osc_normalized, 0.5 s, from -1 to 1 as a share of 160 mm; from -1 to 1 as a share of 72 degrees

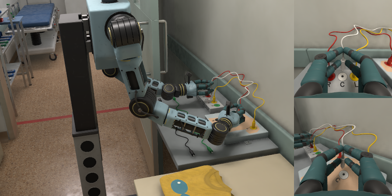R 538 -165 104, 70 71 0, 71 -70 0, 0, tips 19 -5 131, 19 9 132, -19 11 131, -19 -12 130. L 528 111 104, 100 1 0, 1 -100 0, 0, tips 18 7 131, 19 -7 132, -19 -11 131, -19 12 131. Base. Camera -62 -1286 750, 17 89 -42, 98 -21 -5

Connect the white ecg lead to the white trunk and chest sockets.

[0.001, -0.008, -0.067, -0.028, -0.027, 0.000, 1.00, 0.000, 0.000, 0.000, 0.000, 0.000, 0.000, 0.000, 0.000, 0.000, 0.000, 0.000, 0.000, 0.001, 0.004, -0.067, 0.000, 0.000, 0.000, 1.00, 0.000, 0.000, 0.000, 0.000, 0.000, 0.000, 0.000, 0.000, 0.000, 0.000, 0.000, 0.000, 0.000, 0.000, 0.000]
